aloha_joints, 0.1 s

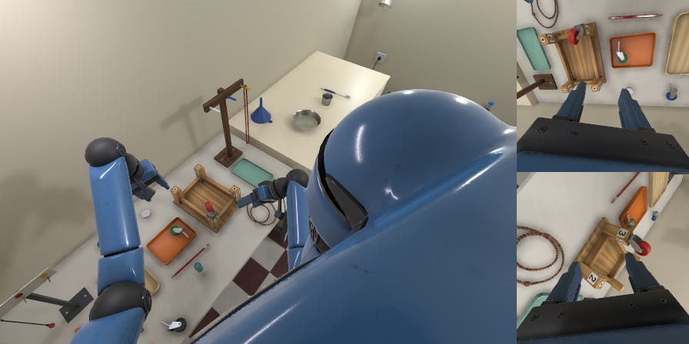R joints 46 -7 104 47 -95 -18, 412 -325 963, 51 51 -69, 18 72 67, 71. L joints -29 39 79 9 -109 23, 577 -99 1120, 5 -21 -98, 18 96 -19, 54. Torso joints 818. Base. Camera 83 -52 1735, 42 -42 -80, -70 -71 0
[-0.505, 0.680, 1.375, 0.164, -1.903, 0.396, 0.57, 0.800, -0.124, 1.810, 0.815, -1.660, -0.319, 0.76, 0.818, 0.000, 0.000, 0.000]

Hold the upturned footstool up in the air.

[-0.495, 0.681, 1.364, 0.211, -1.902, 0.354, 0.57, 0.776, -0.114, 1.761, 0.889, -1.651, -0.652, 0.76, 0.818, 0.000, 0.000, 0.000]
